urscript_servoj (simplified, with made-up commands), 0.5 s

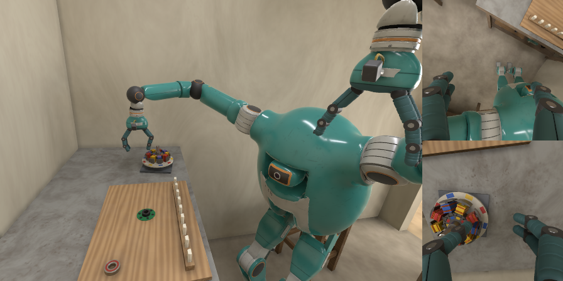R joints 117 109 -96 89 106 -84 28, 449 -549 910, 0 1 -100, 91 -42 -1, 69, tips 0 -44 145, 12 43 147, -12 43 147. L joints 156 86 -71 115 -39 115 -13, 301 219 1181, 0 0 -100, 0 -100 0, 126, tips 0 75 145, 12 -74 147, -12 -74 147. Torso joints 382. Base. Camera 736 333 1286, -59 -73 -34, -80 60 8
right: servoj([2.0460, 1.8943, -1.6813, 1.5467, 1.8510, -1.4718, 0.4925])
right: rq_move(115)
right: set_thumb([0.000, -0.044, 0.145])
right: set_index([0.012, 0.043, 0.147])
right: set_middle([-0.012, 0.043, 0.147])
left: servoj([2.7245, 1.4938, -1.2426, 1.9991, -0.6757, 2.0078, -0.2291])
left: rq_move(0)
left: set_thumb([0.000, 0.075, 0.145])
left: set_index([0.012, -0.074, 0.147])
left: set_middle([-0.012, -0.074, 0.147])
set_torso([0.382])
set_base([0.000, 0.000, 0.0000])

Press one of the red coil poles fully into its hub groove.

right: servoj([2.0340, 1.8916, -1.6866, 1.5488, 1.8531, -1.4552, 0.4918])
right: set_middle([-0.012, 0.044, 0.146])
set_base([0.000, 0.000, 0.0007])
